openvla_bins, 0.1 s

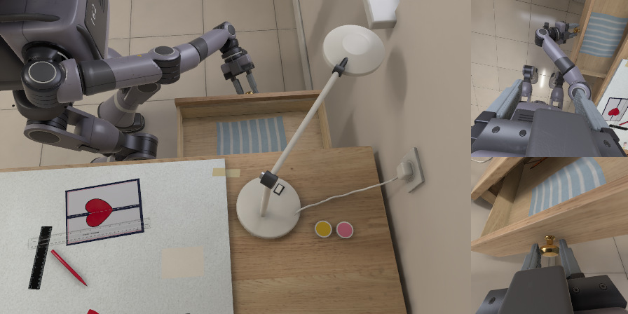R 45 -201 1327, 40 90 18, -90 34 29, 35. L -113 -458 972, 1 38 92, 6 92 -38, 94. Camera 1186, -1 -38 -92

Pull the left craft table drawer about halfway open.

128 128 128 128 128 128 1 128 128 128 128 128 128 255
